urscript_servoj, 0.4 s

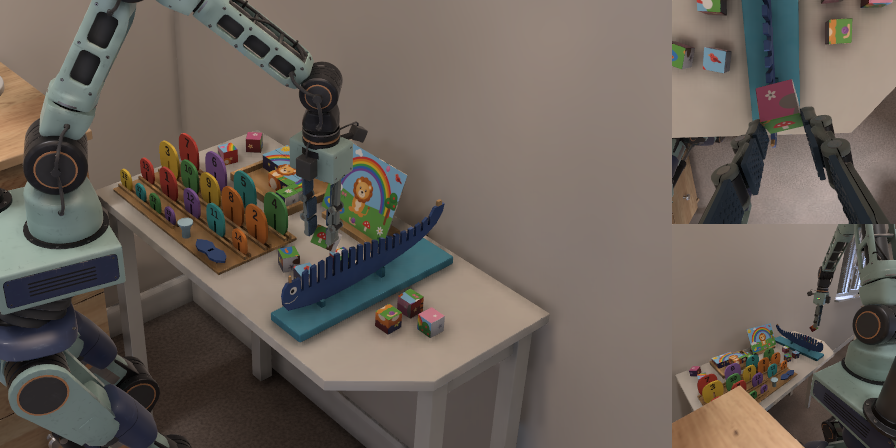R joints 15 21 -14 108 8 52 -60, 435 -203 216, 2 2 -100, 44 -90 -1, 35. Torso joints 336. Base. Camera -292 -1671 1312, 38 74 -55, 89 -45 1
servoj([0.2694, 0.3616, -0.2512, 1.8897, 0.1399, 0.8992, -1.0502])
rq_move(191)
set_torso([0.336])
set_base([0.000, 0.000, 0.0000])

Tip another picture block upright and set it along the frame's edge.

servoj([-0.0286, 0.5118, -0.2706, 1.7463, -0.1772, 1.1904, -0.7349])
rq_move(209)
